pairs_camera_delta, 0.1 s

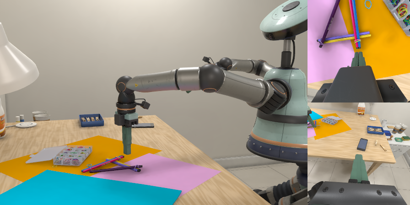R 168 -58 1740, -81 57 -13, -26 -16 95, 0. L -93 168 1253, 1 98 18, -67 -13 73, 1. Camera 417, 0 -98 -17

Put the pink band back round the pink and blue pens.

R: position x=+0 y=+0 z=+0 grip=+1 | L: position x=-2 y=+10 z=+0 rotation rx=+0.0 ry=-1.0 rz=-0.2 grip=-1
